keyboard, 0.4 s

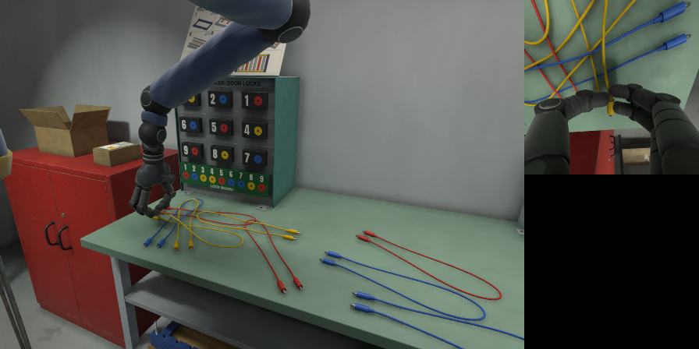R -342 422 889, -10 99 7, -56 0 -83, 1, tips 0 -14 159, 15 5 159, -15 13 160. Base. Camera 464, 0 31 95, 100 -1 0

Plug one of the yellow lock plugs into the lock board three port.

> d23 r37 w48 i1 e32 j4 x1 thumb 0 2 -1 index 0 -2 -1 middle 0 -2 -1
